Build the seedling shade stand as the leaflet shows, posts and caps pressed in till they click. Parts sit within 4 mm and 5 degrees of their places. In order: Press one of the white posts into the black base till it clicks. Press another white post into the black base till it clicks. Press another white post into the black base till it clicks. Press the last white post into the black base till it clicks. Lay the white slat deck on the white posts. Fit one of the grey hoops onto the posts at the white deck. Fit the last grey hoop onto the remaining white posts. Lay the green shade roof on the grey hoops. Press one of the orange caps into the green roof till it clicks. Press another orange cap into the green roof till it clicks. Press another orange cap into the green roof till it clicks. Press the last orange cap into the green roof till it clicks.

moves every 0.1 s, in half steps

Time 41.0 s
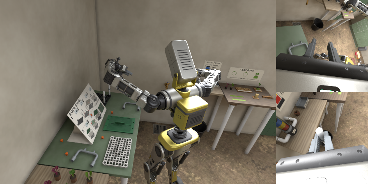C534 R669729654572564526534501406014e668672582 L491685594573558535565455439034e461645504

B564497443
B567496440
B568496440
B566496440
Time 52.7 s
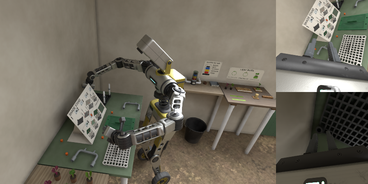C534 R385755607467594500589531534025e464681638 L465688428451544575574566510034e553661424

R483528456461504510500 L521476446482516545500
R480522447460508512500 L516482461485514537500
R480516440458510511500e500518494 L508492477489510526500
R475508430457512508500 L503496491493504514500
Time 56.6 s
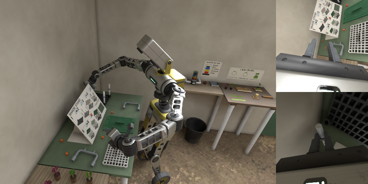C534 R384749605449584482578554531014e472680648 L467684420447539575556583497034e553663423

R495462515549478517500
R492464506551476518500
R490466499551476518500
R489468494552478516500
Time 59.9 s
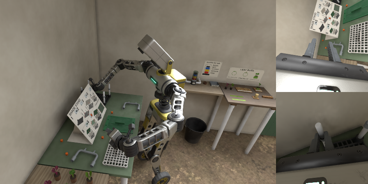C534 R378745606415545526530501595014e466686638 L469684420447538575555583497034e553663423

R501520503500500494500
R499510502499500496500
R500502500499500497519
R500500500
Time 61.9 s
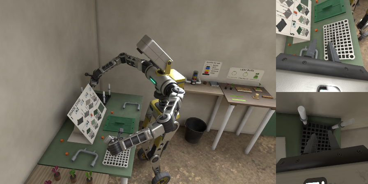C534 R395738616453584526490465593033e471673648 L470726442486564575582550473031e543669427

R563428441494500498500 L511572536491496471500
R558430437490502503500 L513570536491494470500
R554428436489502507500 L514568539493490466500
R555428432490502509500 L516566539495486465500
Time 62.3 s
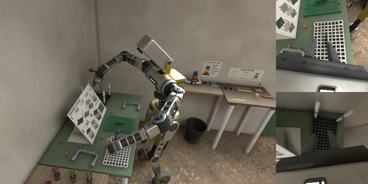C534 R407723603451585521491471595033e474669651 L473741450497570571593527476031e538672429

R555428432490504509500 L518564540497482467500
R553428432488504511500 L519566538498482468500
R551428431487504513500 L517564536500484470500
R551430431487502513500 L512554525500490477500
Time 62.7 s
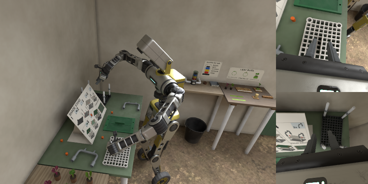C534 R419708588445582515496479598033e472667649 L477755458505570571599505488031e535677431

R551430431487502513500e476474471 L507540515499494485500
R553430432487504513500e472468465 L504522506498498493500
R551428431487504513500 L501508503
R551428431487504514500
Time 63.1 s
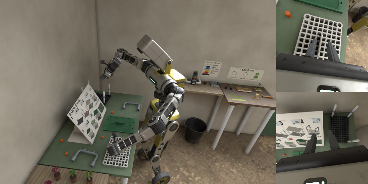C534 R430692573437577509499488599033e467661642 L478759460508570571599500489031e532680433

R551430431487504514500
R551430431487504513500e477434439
R550432435487504513500e491414435
R541442449490504509500e502420450
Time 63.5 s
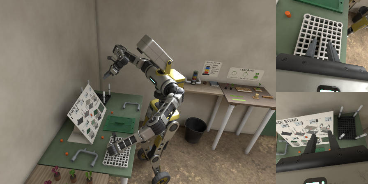C534 R441677559429571504503498600033e462647628 L478759460508571570599500489031e532680433

R531460464494502506500e506442464
R515478482e507468481
hold
hold
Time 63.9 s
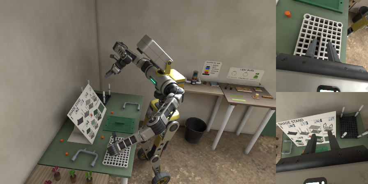C534 R444673556428570503504500600033e463639623 L478759460508571570599500489031e532680433

hold
hold
L500522500
L500542500
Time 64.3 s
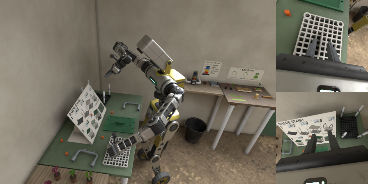C534 R444673556428570503504500600033e463639623 L478762460508571570599500489031e532681433

L501546503
L500534500
L500520500
hold
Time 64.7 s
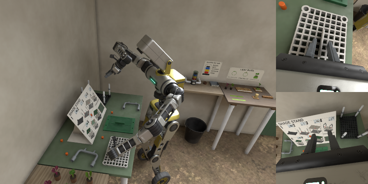C534 R444673556428570503504500600033e463640623 L478768460508570571599500489031e530687436

hold
L500500500500500500469
hold
hold
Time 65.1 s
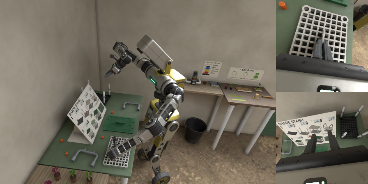C534 R444673556428570503504500600033e463640623 L478768460508570571599500489005e530687436

hold
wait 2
L498472499499508504500e502474494
L497442501496518511500e503452484
L492420499493536527500e508432482
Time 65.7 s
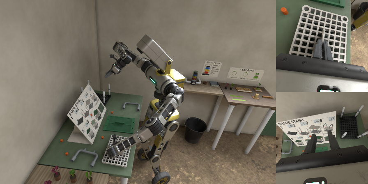C534 R444673556428570503504500600033e463639623 L477763460509572569598504483005e531682434

L492418499491554539500e512434485
L489426496488562547500
L489440496488562547500
L487452495488562547500
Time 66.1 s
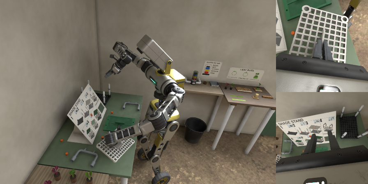C534 R444674556428570503504500600033e463639623 L475747459512581558577529443005e533670431

L485460495486560546500
L485468495485560543500
L485470495484560541500
L482474496483560538500
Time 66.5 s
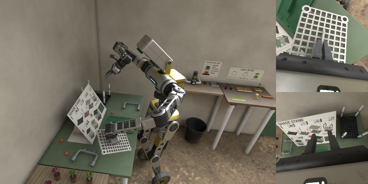C534 R444673556428570503504500600033e463639623 L472740458507590543532539414005e535664430

L482474498481558538500
L480474502479558535500e506474500
L478474501477558535500e501472503
L477474505476560532500
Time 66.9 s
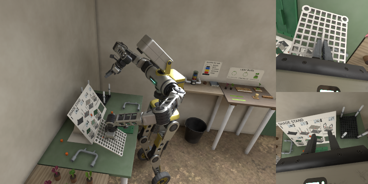C534 R444673556428570503504500600033e463639623 L468735458497596527481526405005e537659430

L477472505475560529500
L474470508472558526500
L473470510471558524500
L472468514469558521500
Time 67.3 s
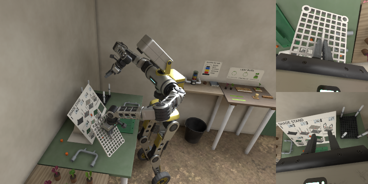C534 R444673556428570503504500600033e463639623 L462729459486598510439500421005e536654432

L469466515468558521500
L467462516466558518500e482466521
L466460520463558515500
L463456521462558512500
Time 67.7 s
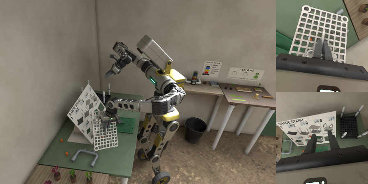C534 R444674556428570503504500600033e463640623 L455721463474596494413474458005e532647436

L461454527461558510500
L458450530459558507500
L455446533456560504500
L452442536455560501500
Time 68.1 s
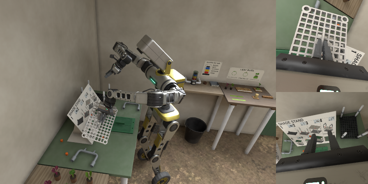C534 R444673556428570503504500600033e463640623 L446710469463590479407464509005e526641444

L450440540453558501500
L447436543452558498500
L444436546453558496500e468466563
L446442545451558496500e473470560
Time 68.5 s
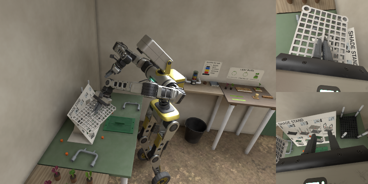C534 R444673556428570503504500600033e463639623 L435697478452581467422477558005e519634456

L452452541452556498500e480478552
L467468529462544500500
L480482514474530502500
L492494504487514502500
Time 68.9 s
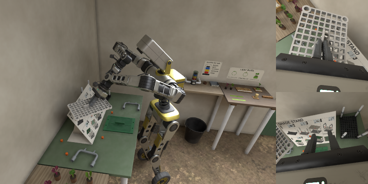C534 R444674556428570503504500600033e463639623 L427690485441572463445498584005e516631464

L498500499496504501500
L500500500
L502500501500500500500
hold
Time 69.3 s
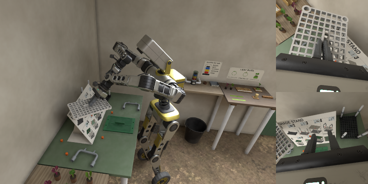C534 R444673556428570503504500600033e463639623 L427690485440571463447500585005e516631464

L500498500 B499500501
B490500510
R502500501 B475499525
R506498500 L506496500 B461499540
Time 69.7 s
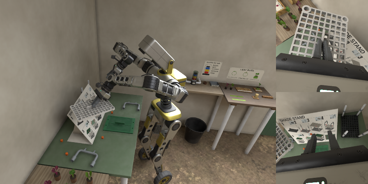C534 R449674553429570499499500600033e464640622 L436691481442571460443500582005e523631465

B453498548
L504496500 B454498546
B463499537
B480500521
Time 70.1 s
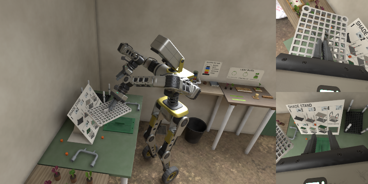C534 R467673548429569490487500599033e472639618 L463689475447570453433500575005e551631469

B498500511
L494504499 B513500518
B523500536
L500502496 B530501552
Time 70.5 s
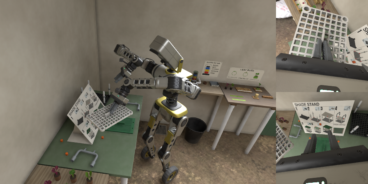C534 R463674536430570485479500598033e467639609 L464690463451571449428500569005e555631466

L501500494 B533502560
R499500497 B534502562
R501500498 B530502556
B524501544
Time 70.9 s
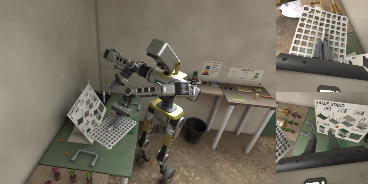C534 R459674506434570473462500593033e449639579 L473690434461571441417500556005e561631453

B514501527
R500498506 B505500509
L499496507 B499500494
R500498506 B499500484
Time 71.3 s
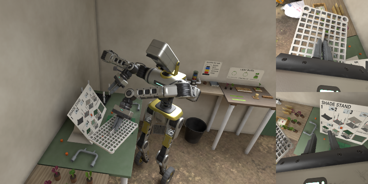C534 R458674503434570472461500592033e446639571 L473690432462571441416500554005e563631450

B501500477
B503500469
R499500501 B503500462
L499500504 B504500454
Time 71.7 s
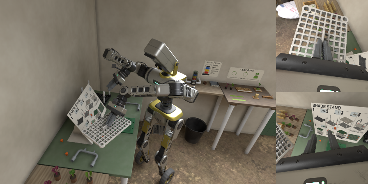C534 R454674513432570478470500595033e448640581 L462690440456571445422500562005e554631450

B504500448
B504500441
B505499435
L499498502 B505499430
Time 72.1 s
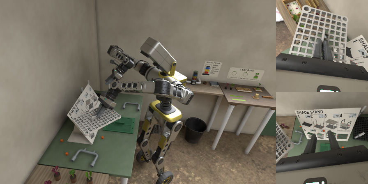C534 R448673533429570491488500599033e454640600 L442690460447571453434500575005e535631453

B505500426
B505500423
R502500501 B506500420
B506499417
